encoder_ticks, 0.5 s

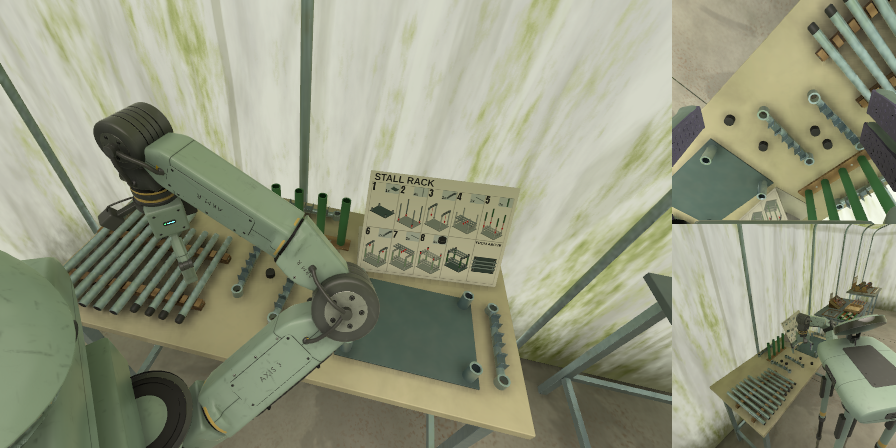R joints 10 120 -42 112 -39 114 -52, 349 236 297, 0 0 -100, 0 100 0, 120. Torso joints 570. Base. Camera 339 -225 781, 44 56 -70, 83 -55 9
2163,3413,1574,3326,1603,3346,1451,120,570,0,0,2048

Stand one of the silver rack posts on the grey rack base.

2163,3414,1575,3326,1604,3346,1451,120,570,0,12,2035
